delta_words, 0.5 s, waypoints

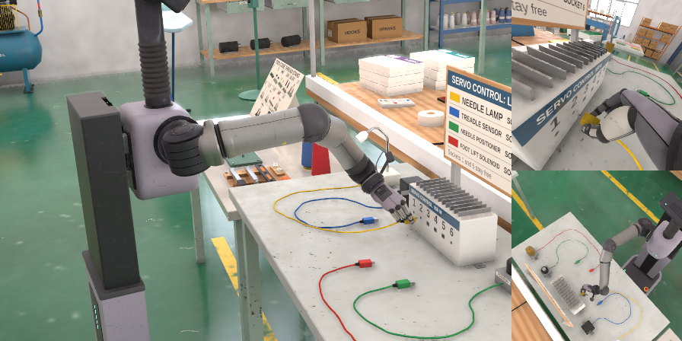R 353 766 1716, 54 83 14, 25 0 -97, 7, tips 13 24 105, 13 50 105, 5 38 53, -9 36 47. Base. Camera 820, -2 34 94, 100 6 0

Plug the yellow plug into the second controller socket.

R right 14 up 1 away 3 tipleft 1 close 7t501509498i501491497m500500500r500500499 B500500500
